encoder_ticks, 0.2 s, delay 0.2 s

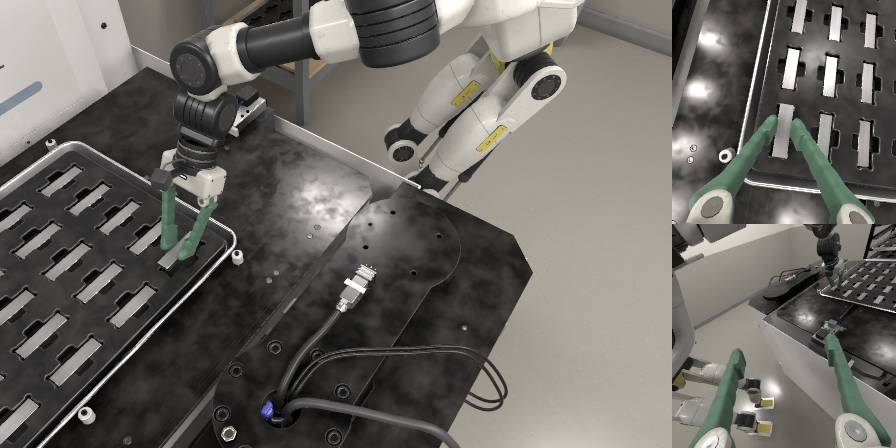R joints 75 49 -39 120 -63 24 -115, 447 -94 1147, -11 90 -42, 99 10 -4, 124. L joints 123 40 -123 76 -60 -15 -8, 713 512 950, 34 34 -88, 71 -70 0, 20. Torso joints 486. Camera 589 1128 1752, -15 -60 -79, -98 20 3
2897,2609,1606,3416,1332,2323,739,124,3449,2503,645,2907,1363,1874,1956,20,486

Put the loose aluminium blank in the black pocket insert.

2897,2609,1606,3416,1332,2323,739,124,3443,2504,645,2908,1366,1871,1958,0,486
